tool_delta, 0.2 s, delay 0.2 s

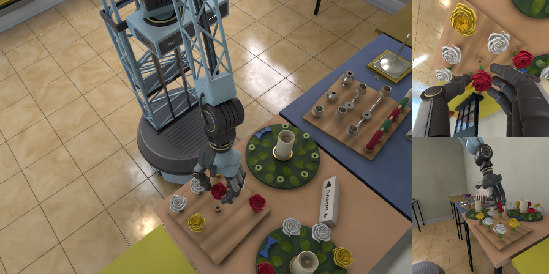R -38 873 369, -9 96 -27, 95 0 -32, 44, tips 0 -33 175, 30 28 177, 0 34 179, -30 27 177. Camera 1825, -7 84 53, 100 9 0

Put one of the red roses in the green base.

R579518447499500493485t500504499i500500500m500491498r500500500
